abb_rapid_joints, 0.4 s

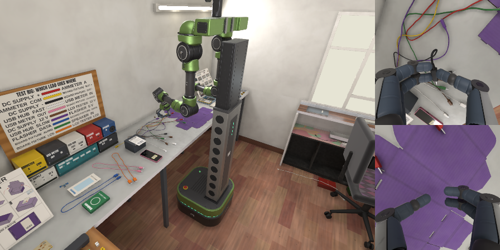R joints 16 -8 96 22 -106 29, 415 -272 873, 29 -4 -96, 65 -72 23, 23, tips 0 -21 129, 12 20 130, -12 20 130. L joints -12 -7 106 26 -112 48, 410 116 935, 26 0 -97, -82 -53 -22, 5, tips 0 6 127, 12 -17 129, -12 -15 130. Torso joints 787. Base. Camera -613 1276 1757, 48 -72 -50, -83 -56 2
T_ROB_R: MoveAbsJ [16.4,-7.8,95.8,22.0,-106.0,29.4], vmax, fine, tool0;
T_ROB_R: g_MoveTo 23.1;
T_ROB_R: Set_thumb [0.0,-20.5,129.4];
T_ROB_R: Set_index [11.5,19.5,130.3];
T_ROB_R: Set_middle [-11.5,19.9,130.4];
T_ROB_L: MoveAbsJ [-11.6,-7.1,105.8,25.6,-112.4,47.5], vmax, fine, tool0;
T_ROB_L: g_MoveTo 4.9;
T_ROB_L: Set_thumb [0.0,5.8,127.4];
T_ROB_L: Set_index [11.5,-17.3,128.9];
T_ROB_L: Set_middle [-11.5,-15.2,130.5];
Set_torso [786.8];
Set_base [0.0,0.0,0.0];

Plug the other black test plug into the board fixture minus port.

T_ROB_R: Set_thumb [0.0,-21.0,129.3];
T_ROB_R: Set_middle [-11.5,19.7,130.6];
T_ROB_L: MoveAbsJ [-5.6,-4.7,103.6,37.7,-112.2,71.0], vmax, fine, tool0;
T_ROB_L: g_MoveTo 0.0;
T_ROB_L: Set_thumb [0.0,0.6,124.2];
T_ROB_L: Set_index [11.5,-15.1,128.6];
T_ROB_L: Set_middle [-11.5,-9.0,127.7];
Set_base [0.0,-0.1,0.0];
